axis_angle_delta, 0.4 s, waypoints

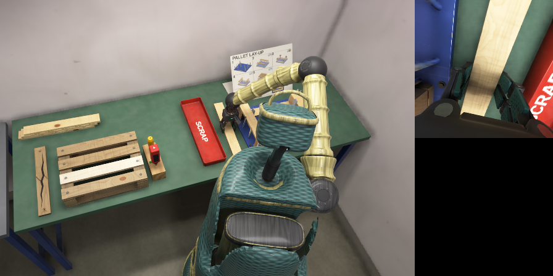R 659 114 24, 0 0 -100, -36 93 0, 54. Base. Camera -556 226 1568, 59 0 -81, 10 -99 7

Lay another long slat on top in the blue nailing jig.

position: 0.1 -0.1 6.7; rotation: -0.10 -0.02 -1.00 4.6; gripper: 4.2
base: 0.0 0.0 0.0
